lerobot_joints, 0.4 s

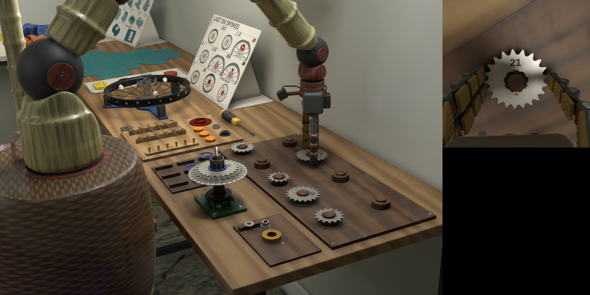R joints -15 43 27 70 0 41 37, 692 175 837, 0 0 -100, -38 -92 0, 88. Torso joints 267. Camera -1 -1190 1487, 28 88 -38, 94 -32 -6
{"j1.pos": -14.8, "j2.pos": 42.8, "j3.pos": 26.5, "j4.pos": 69.6, "j5.pos": 0.1, "j6.pos": 41.1, "j7.pos": 37.1, "grip.pos": 67, "t1.pos": 267.2}

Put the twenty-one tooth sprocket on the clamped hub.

{"j1.pos": -14.6, "j2.pos": 37.9, "j3.pos": 27.1, "j4.pos": 73.3, "j5.pos": 0.0, "j6.pos": 41.5, "j7.pos": 35.2, "grip.pos": 62, "t1.pos": 267.3}
